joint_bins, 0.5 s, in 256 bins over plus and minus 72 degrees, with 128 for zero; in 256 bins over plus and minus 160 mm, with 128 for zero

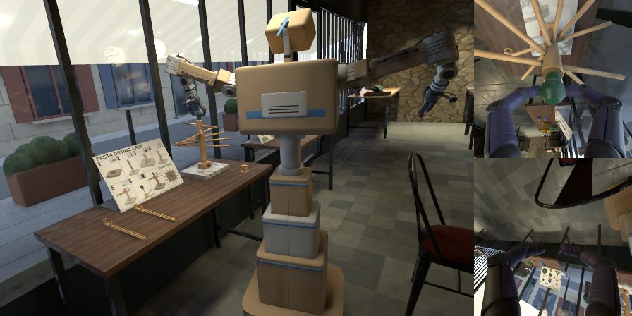R joints 64 125 -70 111 -49 25 -55, 243 -587 337, 53 16 -84, -72 60 -34, 23, tips 0 -20 130, 0 19 130. L joints 40 121 -43 106 -64 25 -9, 246 600 361, 32 -5 -95, 24 97 2, 31, tips 0 23 128, 0 -24 131. Torso joints 586. Base. Camera -1306 -246 582, 89 36 -28, 35 -93 -8

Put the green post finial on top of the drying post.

128 128 128 128 128 128 128 46 128 128 128 128 128 128 128 128 128 128 128 128 128 92 128 144 133 128 106 135 128 128 128 128
